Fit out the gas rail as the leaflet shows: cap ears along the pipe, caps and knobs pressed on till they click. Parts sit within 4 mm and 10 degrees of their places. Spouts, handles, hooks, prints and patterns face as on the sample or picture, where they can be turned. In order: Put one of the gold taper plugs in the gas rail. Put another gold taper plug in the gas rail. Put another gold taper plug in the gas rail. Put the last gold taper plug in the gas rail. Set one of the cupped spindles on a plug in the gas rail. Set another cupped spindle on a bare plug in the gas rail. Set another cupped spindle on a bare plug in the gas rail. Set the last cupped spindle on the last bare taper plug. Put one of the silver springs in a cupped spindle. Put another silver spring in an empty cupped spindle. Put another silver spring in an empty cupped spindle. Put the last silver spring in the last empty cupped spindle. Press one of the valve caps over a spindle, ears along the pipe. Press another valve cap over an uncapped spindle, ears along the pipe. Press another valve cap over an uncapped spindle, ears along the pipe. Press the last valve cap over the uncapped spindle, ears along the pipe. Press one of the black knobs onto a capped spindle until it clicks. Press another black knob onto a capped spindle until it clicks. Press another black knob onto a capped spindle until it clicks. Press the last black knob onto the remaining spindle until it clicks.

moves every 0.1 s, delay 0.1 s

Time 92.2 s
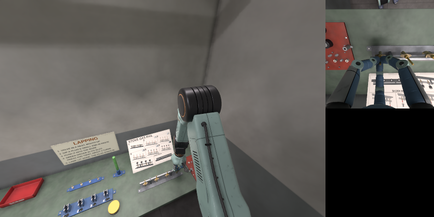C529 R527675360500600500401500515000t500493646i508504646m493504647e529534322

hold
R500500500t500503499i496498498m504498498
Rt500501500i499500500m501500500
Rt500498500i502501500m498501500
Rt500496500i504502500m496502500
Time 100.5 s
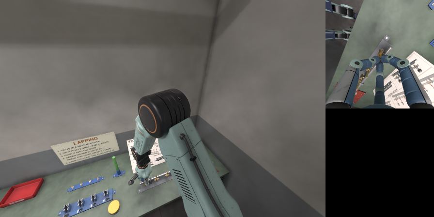C529 R476672339500600500457500590004t500491646i510505646m492505646e503533308

R500505500
R500505500
R500505500
R500505500
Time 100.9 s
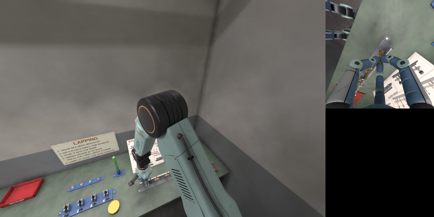C529 R476675339500600500457500590004t500491646i510505646m492505646e503534310

R500506500
R500506500t501506497i489494494
R500505500
R500504500
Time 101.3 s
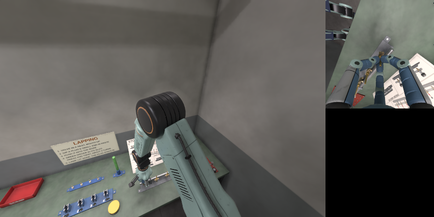C529 R476677339500600500457500590004t500491646i510505646m492505646e501536311

hold
hold
hold
Rt500503498i495497497m504498498
Rt500499500i499500500m501500500
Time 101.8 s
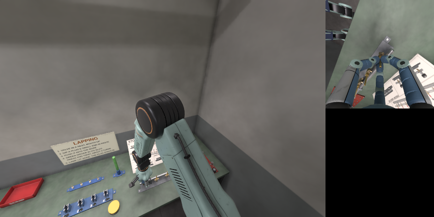C529 R476677339500600500457500590004t500491646i510505646m491505646e501536311

Rt500498500i502501500m498501500
Rt500496500i504502500m496502500
hold
Rt500497500
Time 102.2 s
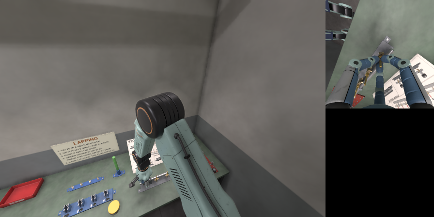C529 R476677339500600500457500590010t500488646i512507646m489506646e501536311

Rt500498500i500501500
Rt500498500m499501500
R500494500
R500484500i500500501
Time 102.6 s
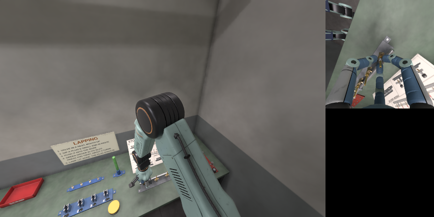C529 R476676339500600500457500590015t500485646i513508646m487508646e502536310

R500479500
R500481500500499500500
R508487504
R522492511500501500500i500500499
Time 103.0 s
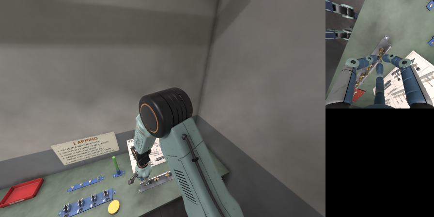C529 R478668341500600500456500590015t500484646i514508647m487508646e506531307

R536496517
R546498521
R550498523500501499500
R550499523
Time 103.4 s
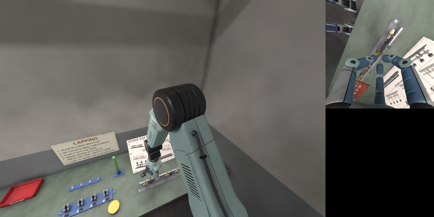C529 R498667350500600500458500591015t500484646i513508646m487508646e515529310

R550500523500501499500
R550501523
R551501523501501500500
R550502523
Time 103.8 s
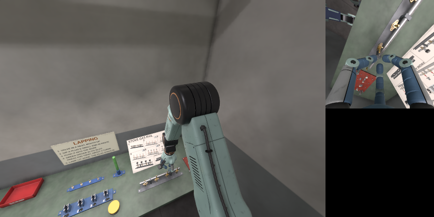C529 R520667360499600500459500591015t500484646i514508646m487508646e525530316

R550503523500501499500
R550504523500502499500
R549505523
R550507523
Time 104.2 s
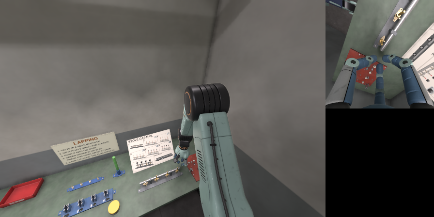C529 R539669370499600500460500592015t500484646i514508646m487508646e536533323

R549511522500501499500
R547516522
R540522519501501499500
R529527513501501499500
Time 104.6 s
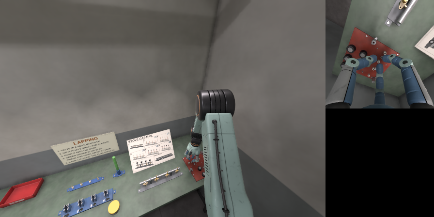C529 R560677380499600500462500592015t500484646i514508646m487508646e546541331

R517525508
R507519504
R501511501
R499505499
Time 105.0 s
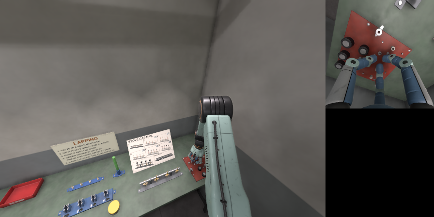C529 R564684381500600500462500592015t500484646i514508646m487508646e550548337

R499501499500501500500
R500500500
hold
R500503500
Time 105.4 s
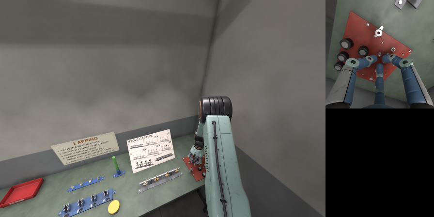C529 R564685381500600500463500593015t500484646i514508646m487508646e550548337

R500507500
R500511500
R500514500
R500514500
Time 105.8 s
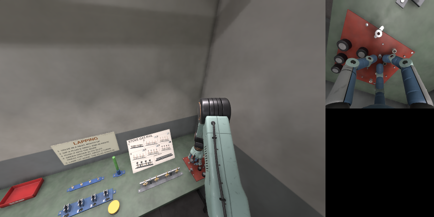C529 R564689381500600500463500593015t500484646i514508646m487508646e550551339

R500511500
R500506500
hold
hold
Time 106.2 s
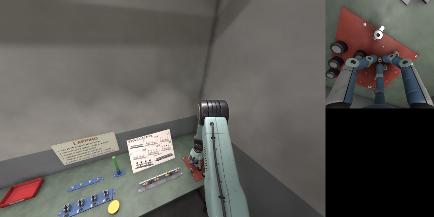C529 R563692381500600500463500593015t500484646i514508646m487508646e550554341

hold
Rt500504500i497498500m503498500
R499500500
Rt500504500i496498500m503498500
Rt500504500i496498500m504498500
Rt500504500i496498500m504498500
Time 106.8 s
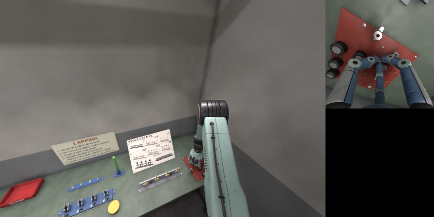C529 R563692381500600500463500593008t500488646i511506646m489506646e550554341

Rt500499500i500499500m500499500
Rt500502498i496497497m504497497
R500501500t500506496i491495494m508495494
Rt500508496i490495494m509495494
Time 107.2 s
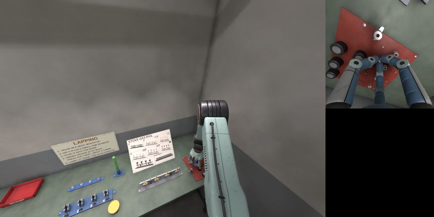C529 R563692381500600500463500593006t500489646i510505646m491505646e550554341

Ri491496495m508496496
R500495500
R500487500t500506497m508497496
R497475498i492495495
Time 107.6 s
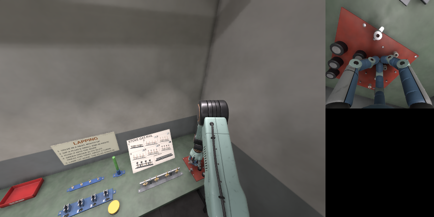C529 R563690381500600500463500593004t500490646i509505646m491505646e550552339

R491462496
R481459491
R470464486
R462473482
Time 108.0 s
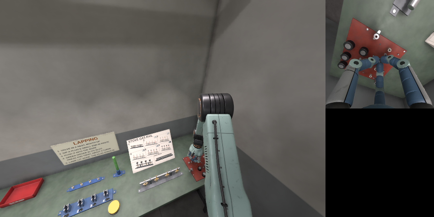C529 R557675378500600501463499593004t500490646i509505646m491505646e544539329

R457481480
R454487479
R454492478
R453495478
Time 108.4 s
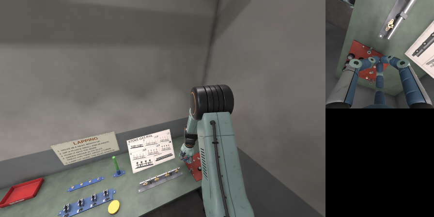C529 R536667368500600501463500593004t500490646i509505646m491505646e534532320

R452496478
R453498478
R453499477
R454500478
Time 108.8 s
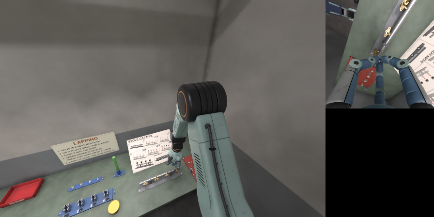C529 R515666358500600500463500593004t500490646i509505646m491505646e524529314

R453500478
R458501480
R464503483
R473504488
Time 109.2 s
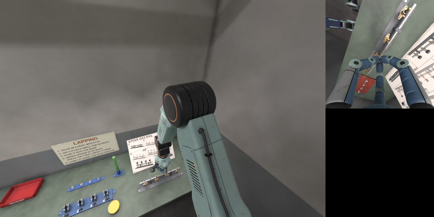C529 R497667349500600500463500593004t500490646i509505646m491505646e516528310

R484505493
R493504497
hold
hold
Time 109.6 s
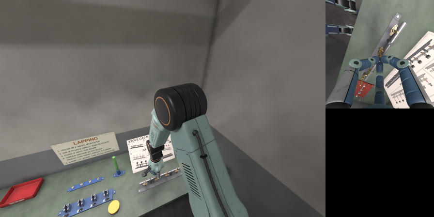C529 R493668347500600500463500593004t500490646i509505646m491505646e513529310

R500500500
hold
R500501500
R501503500
R501504500
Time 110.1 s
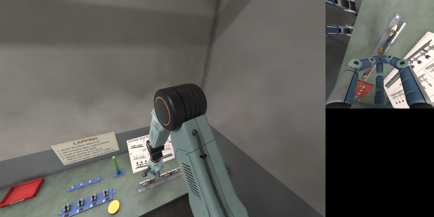C529 R493669347500600500463500593004t500490646i509505646m491505646e513530310

R500505500
R500505500
R500505500
R500505500
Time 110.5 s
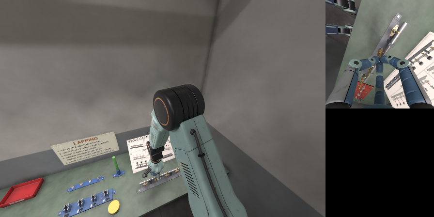C529 R493671346500600500463500593004t500490646i509505646m491505646e512531311

R500506500
R500506500
R500505500
R500505500
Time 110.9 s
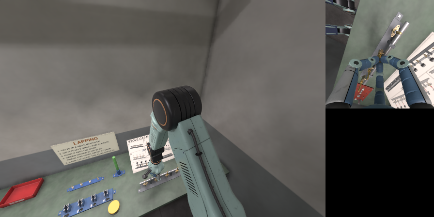C529 R493673347500600500463500593004t500490646i509505646m491505646e511532313

R500505500
R500505500
R500505500
R500505500
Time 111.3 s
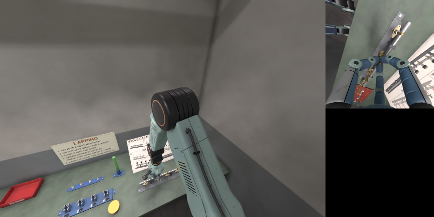C529 R493675346500600500463500593004t500490646i509505646m491505646e510534315

R500506500
hold
R500502500
hold
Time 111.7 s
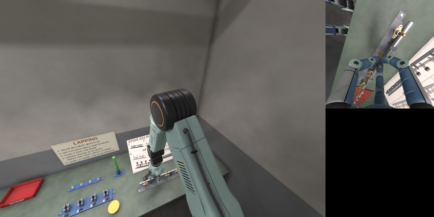C529 R493677346500600500463500593004t500490646i509505646m491505646e510535316

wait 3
Rt500503499i495498498m504498498
Rt500499500i499500500m501500500
Rt500498500i502501500m498501500
R500500500t500496500i504502500m496502500
Rt500496500
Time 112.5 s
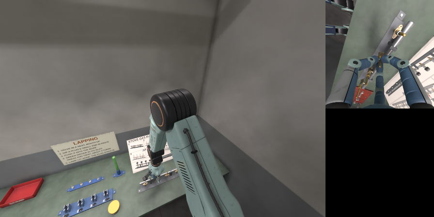C529 R493677347500600500463500593009t500488646i511506646m489506646e510535316

Rm497502500
Rt500497500i502501500m498502500
Ri502501500m498501500
R500495500t500498501m498501501
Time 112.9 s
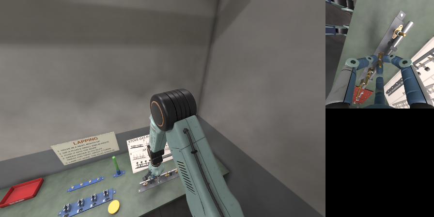C529 R493677346500600500463500593016t500484646i514508646m486508646e510535316

R500486500
R500481499
R500480500
R505485503500497499500
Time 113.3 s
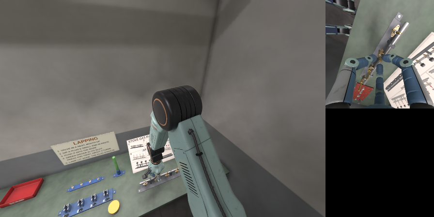C529 R493669347500600500462500593019t500483647i515508646m485509647e513530311

R515491509500493499500
R525496515500489500500
R534497520500485500500
R539498522500483500500
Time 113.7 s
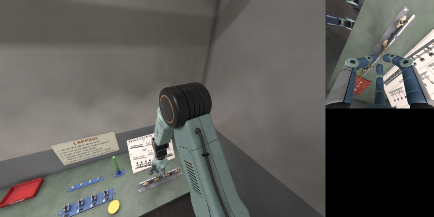C529 R503667353500600500448500586019t500483647i515508646m485509647e518529312

R540499522500482500500
R540500522500482499500
R539501522500483499500
R540502522500483499500
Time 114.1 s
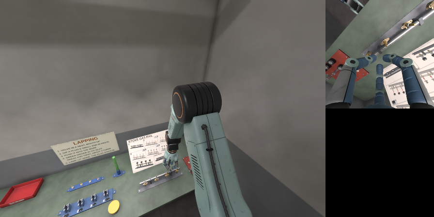C529 R522667364500600500426500567019t500483647i515508646m485509647e526531317

R540502523500482500500
R540503522500482500500
R539504522501483499500
R539506522501483499500
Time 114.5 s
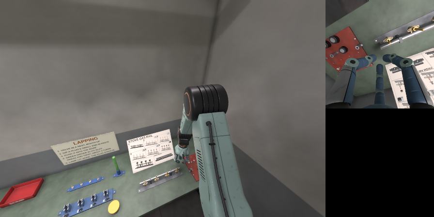C529 R540669374500600500411500545019t500483647i515508646m485509647e535534323

R539508522500482499500
R537513521500482499500
R534519519500483500500
R527523515501485500500
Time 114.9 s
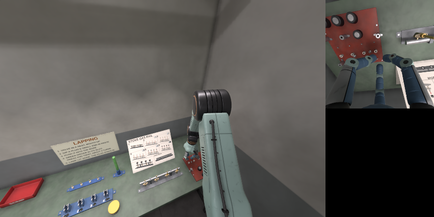C529 R554674382500600499403500523019t500483647i515508646m485509647e544541332

R518525510501487499500
R509522505501490499500
R503516502500494500500
R501510501500497500500
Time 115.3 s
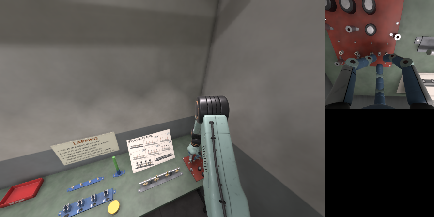C529 R559684385500600500400500508019t500483647i515508646m485509647e547549338

hold
hold
hold
R500504500
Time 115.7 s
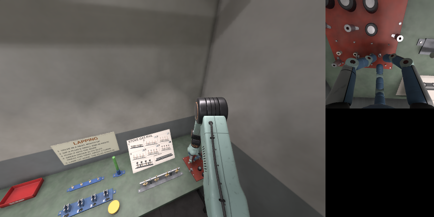C529 R559685385500600500400500507019t500483647i515508646m485509647e547550338

R500510500
R500514500
R499515499
R499512499
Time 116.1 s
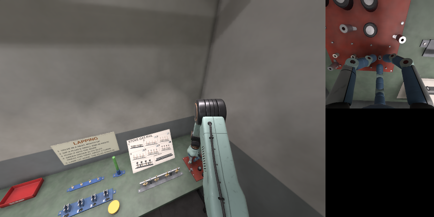C529 R559690385500600500400500507019t500483647i515508646m485509647e547553341

R500508500
hold
R500501500
R500500500
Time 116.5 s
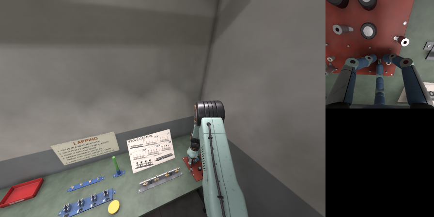C529 R559692385500600500400500507018t500483647i515508646m485509647e547555342

hold
Rt500506500i496498501m505497500
R500500501
R500500502t500506500i496498500m505497500
Rt500506500i495497500m505497500
Rt500506500i495497500m505497500
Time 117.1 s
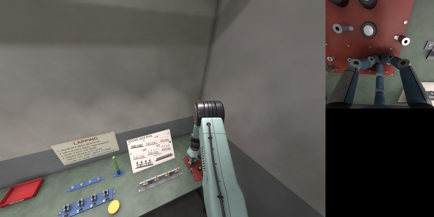C529 R559692385500600500400500507007t500490647i511506647m490506648e548555342

Rt500501499i495497499m501499499
R500499500t500504498i495497497m505497497
R499491500t500507496i491495494m510494494
R498480500t500508496
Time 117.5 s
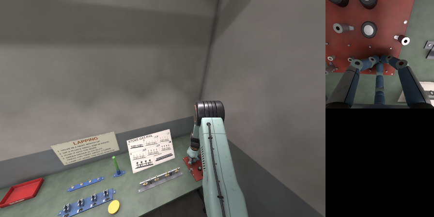C529 R559690385500600500400500507005t500490647i509505647m490505647e547554341

R494466496t500506497i494497496m509495495
R488457492
R478458486t500506497i494496496
R467466479t500507496i493495495m509494494
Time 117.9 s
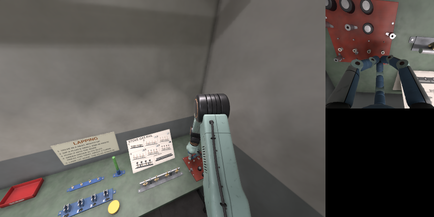C529 R551672381500600500400500507004t500491647i509505646m491506647e543541331

R460477475t500508496i492495495m510494494
R457486472i491495495m510493494
R455492471t500508496
R454495471
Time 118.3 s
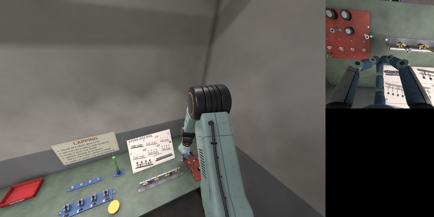C529 R532666368501600500400501507004t500491647i509505646m491505647e533532320

R454498471
R455500472
R460502476
R468503480
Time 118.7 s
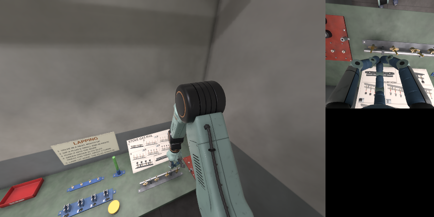C529 R514666356501600500400501507004t500491647i509505646m491505647e524529314

R480504487
R488505492
R495504497
hold
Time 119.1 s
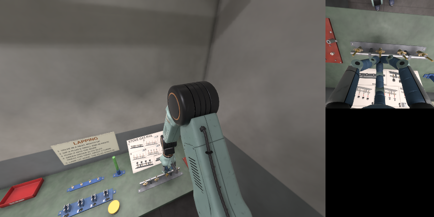C529 R510668353500600500400500507004t500491647i509505646m491505647e521529313

hold
hold
R500501500
R501503500
R501505500
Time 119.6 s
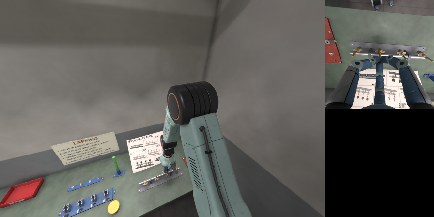C529 R510668353500600500400500507004t500491647i509505646m491505647e521529314

R501505500i492496496
R500505499
R500505499
R500506500
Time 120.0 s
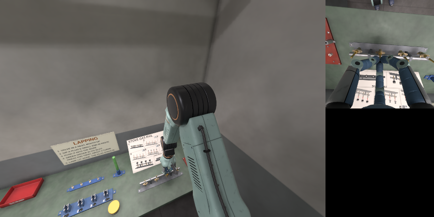C529 R510671353500600500400500507004t500491647i509505646m491505647e520531315

R500506500
R500505500
R500505500
R500505500
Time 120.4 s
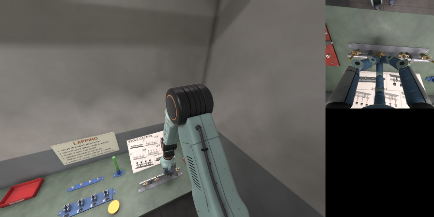C529 R510673353500600500400500507004t500491647i509505646m491505647e520532317

R500505500
R500505500
R500505500
R500506500
